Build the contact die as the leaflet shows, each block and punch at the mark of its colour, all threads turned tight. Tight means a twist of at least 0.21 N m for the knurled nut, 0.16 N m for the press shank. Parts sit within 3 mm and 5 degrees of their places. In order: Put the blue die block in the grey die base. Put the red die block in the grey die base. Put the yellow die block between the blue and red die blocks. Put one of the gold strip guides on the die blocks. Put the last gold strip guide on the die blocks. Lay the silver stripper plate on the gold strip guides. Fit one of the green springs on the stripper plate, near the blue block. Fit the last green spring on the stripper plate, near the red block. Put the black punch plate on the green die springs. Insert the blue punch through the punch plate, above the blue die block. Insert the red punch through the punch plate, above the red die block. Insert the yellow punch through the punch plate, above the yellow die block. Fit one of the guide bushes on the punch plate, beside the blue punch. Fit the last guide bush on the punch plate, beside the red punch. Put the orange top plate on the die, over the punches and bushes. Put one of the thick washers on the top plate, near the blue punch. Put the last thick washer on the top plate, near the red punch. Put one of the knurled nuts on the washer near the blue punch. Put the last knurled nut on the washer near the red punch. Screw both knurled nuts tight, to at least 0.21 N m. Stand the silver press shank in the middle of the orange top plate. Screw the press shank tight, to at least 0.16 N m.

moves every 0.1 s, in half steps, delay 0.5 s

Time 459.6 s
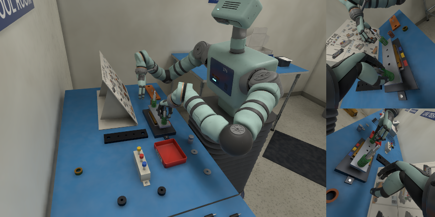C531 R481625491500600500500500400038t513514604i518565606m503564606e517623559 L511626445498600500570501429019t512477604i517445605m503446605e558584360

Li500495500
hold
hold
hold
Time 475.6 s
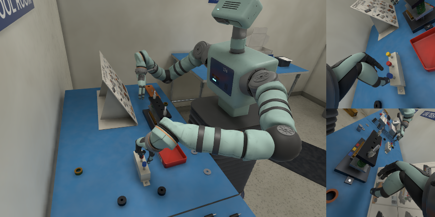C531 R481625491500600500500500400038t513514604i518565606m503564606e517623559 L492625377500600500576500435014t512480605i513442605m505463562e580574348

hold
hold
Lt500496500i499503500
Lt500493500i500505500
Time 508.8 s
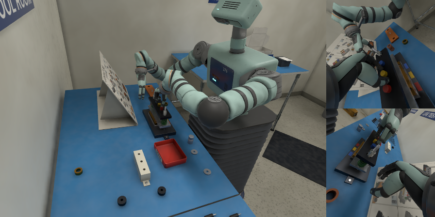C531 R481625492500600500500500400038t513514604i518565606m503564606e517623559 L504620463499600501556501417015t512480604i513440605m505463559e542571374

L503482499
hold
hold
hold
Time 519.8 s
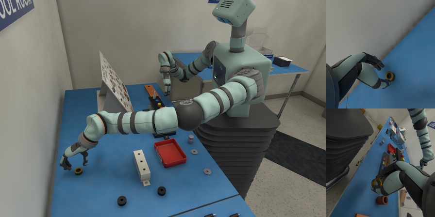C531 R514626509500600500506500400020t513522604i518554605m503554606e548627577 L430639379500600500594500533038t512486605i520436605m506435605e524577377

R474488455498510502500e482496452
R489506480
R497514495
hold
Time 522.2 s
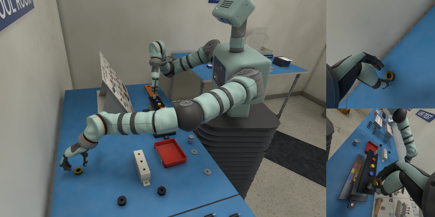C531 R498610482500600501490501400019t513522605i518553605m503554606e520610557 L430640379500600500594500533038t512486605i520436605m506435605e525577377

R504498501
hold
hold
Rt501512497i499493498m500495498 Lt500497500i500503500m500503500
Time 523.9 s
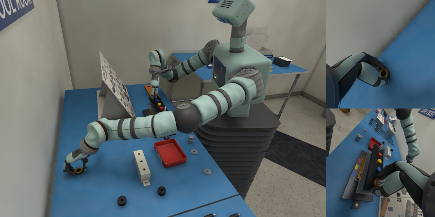C531 R498620482500600501490501400034t512516605i518562605m503562606e526619555 L430646379500600500594500533023t512480605i520444606m506444606e524581379

Li498510497
Rt500501500
Lt501489497i498507499m499504499
hold
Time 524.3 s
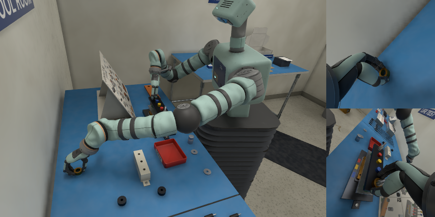C531 R498620482500600501490501400036t513515605i518564605m503563606e526619555 L430647379500600500594500533020t513477604i521443606m505445605e524581379

Li499507498
L504496503
L504494503
L504494503
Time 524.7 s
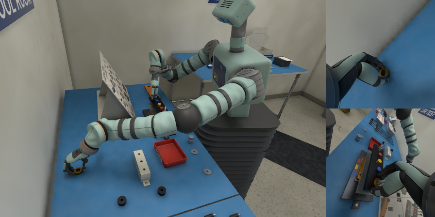C531 R498620482500600501490501400036t513515605i517564605m503563606e526619555 L430647379500600500594500533019t513477604i520444605m506445605e524581379

hold
hold
R502484502 L507482505500502500500
R501468504500502500500t500498500i500502500m500502500 L514466511500506500500
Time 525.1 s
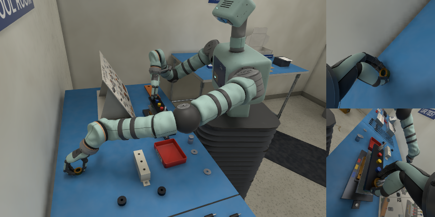C531 R498620482500600501490501400035t513516605i517564605m503563606e526619555 L430647379500600500594500533020t512477604i520444605m505445605e524581379

R501444518500508500500t500492500i500507500m500508500 L532438524500516500500
R501426537500518500500t500487500i500513500m500513500e471448535 L553414544500530500500t502488497i499508498
R498428569500534500500t500486500i500513500m500513500e489450563 L578394565502546500500t502486496i498509498m500505498
R494448601500550500500e514460590 L598388579502556500500t502484495m500506497
R492478621500560500500e544480604 L604386586500560498500i498510497
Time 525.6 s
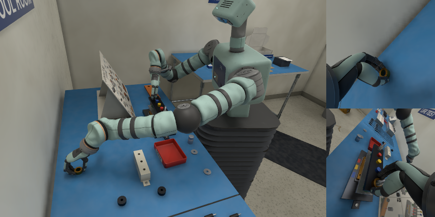C531 R498619482500600501490501400035t513516605i517564605m503563606e525619556 L431645379500600500595500532020t512477604i520444605m505445605e524580378

R493510631500564500500e571504602 L606392588500562498500
R490544634500566500500e598532589 L604412586500562498500
R488572632500566500500e616556566 L604436586501562496500
R489592628500566500500e629572538 L604462586503562496500
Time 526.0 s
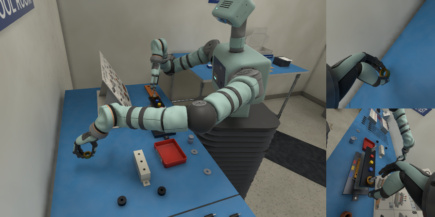C531 R497606490500600501475501403058t513505605i517575606m503575606e521608565 L441629388500600500599500511020t512477604i520444605m505445605e534569366

R492604621502562500500e628578509 L605482584502562498500
R495602597504548501500e610572486 L605492584502562498500
R498592567502534500500e584560473 L604496586501562496500
R499568536502518500500e554540473 L601498583501562496500
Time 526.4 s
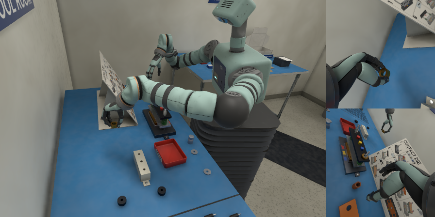C531 R495607518500600500434500425066t513500605i517579606m503578606e536609586 L464607406499600499594501467019t512477604i520444605m505446605e547557357

R501544514e528524479 L597498581502560498500
R502520502502502500500 L581498568502550498500
L562498550502536498500
L537506529502520498500
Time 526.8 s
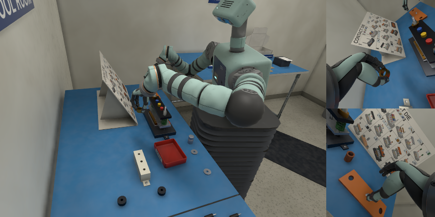C531 R493628542500600499408500460067t513499605i517579606m503578606e563624590 L486603425499600499570500428019t512477604i520444605m505446604e553554355

L516514511500510498500
L506510503t502487497i499509498m501505499
Lt502489497i499508498m501503499
L502498500
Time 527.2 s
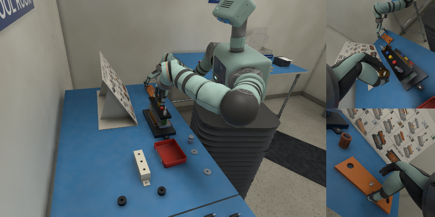C531 R493638547500600499405500467067t513499605i517579606m503578606e571630586 L506603441499600499534500406019t512477604i520444605m505446604e550555356

hold
hold
hold
hold
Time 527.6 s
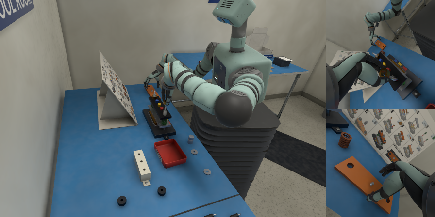C531 R493639547500600500405500468067t513499605i517579606m503578606e571630586 L511605445500600500524500403019t512477604i520444605m505446605e547557357

R500496498 L500498498
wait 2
L502498500
hold
Lt503486496i498509497m500505498
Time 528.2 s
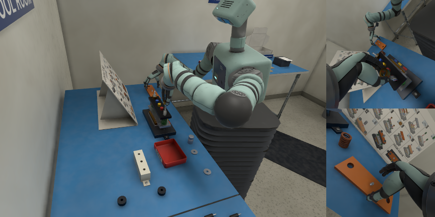C531 R493639547500600500405500468067t513499605i517579606m503578606e571630586 L511605445500600500524500403020t512477604i520444606m506445605e547557357

L502498498t504477492i498514495m499509496
L500504498502500500500t504473489i498516494m499511495
L500516498t504472489m499512496
R502500498 L500530500i497516494m500511496
R502506498 L502544500
R504514499 L502550500e494522501
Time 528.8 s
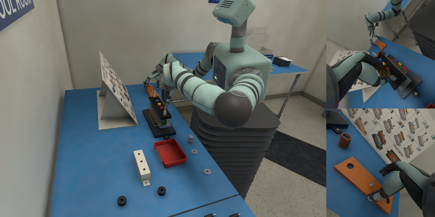C531 R493638547500600500405500468067t513499605i517579606m503578606e570630586 L511605445500600500524500403020t512477604i520444606m506445605e547557357

R504526499 L502542500
R504534499 L504530501t505469486i498518493m499512494
R502526500 L504514501t504470487i498518494m499512495
R502512500 L502502500t504473489i498516494m500511495
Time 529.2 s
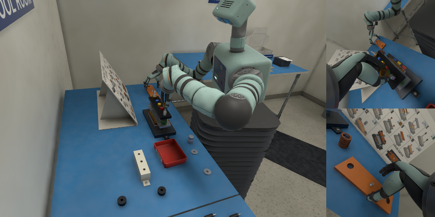C531 R493639547500600500405500468067t513499605i517579606m503578606e571631586 L510610444501600501524500403018t512476604i520445605m505446605e547560357

R502504500
Li498517494
hold
Rt500502500i500498500m500498500 Lt503479493i498513496m500508497
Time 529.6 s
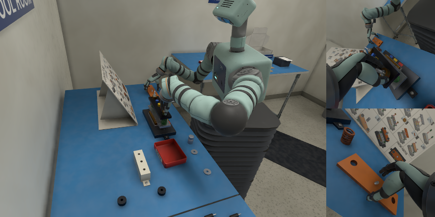C531 R493645546500600500405500468067t513499605i517579606m503578606e574633583 L510619445500600501524501403018t513476604i520444605m505446605e546564357

Rt500504500i500496500m500496500 Lt501493498i498504499m500503499
Lt500501500i499499500m500499500
Rt500504500i500496500m500495500 Lt500501500i499499500m500499500
Rt500504500i500496500m500495500 Lt500501500i500498500m500498500
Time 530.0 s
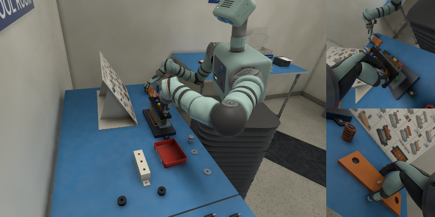C531 R493647546500600500405500468067t513499605i517579606m503578606e575633583 L510620445500600501524501403018t512476604i520445605m505446605e546564357

Rt500504500i500496500m500495500 Lt500501500i500498500m500498500
Rt500504500i500496500m500500499 Lt501505500i500494500m500494500
Rt499500500i501500500m500499499 Lt501507500i500494500m500493500
Rt500515499i500491500m500494499 Lt501505500i500496500
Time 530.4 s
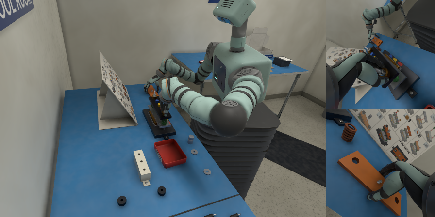C531 R493647546500600500405500468060t513502605i517576605m503575606e575633583 L510620445500600501524501403020t512478604i520444605m505446605e546564357

Rt502530495i500481498m500488498 Lt500502500i500499500
Rt503540489i499473495m501485497 L502496500t500501500i500499500m500496501
L502484500t500501500m500495501
Rt504541487i499472493m501483496 L502470500t500501500m500495501
